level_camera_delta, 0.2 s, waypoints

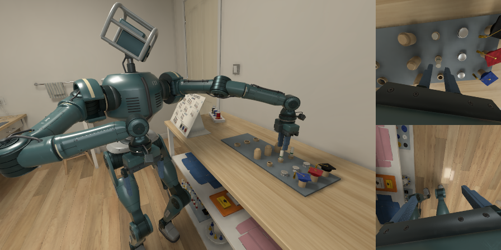R -159 376 473, 0 100 0, -73 0 -68, 110. L 430 388 714, -1 100 0, 7 0 -100, 28. Base. Camera 484, -2 34 94, 100 5 0

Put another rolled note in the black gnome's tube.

R500500500 L501506500
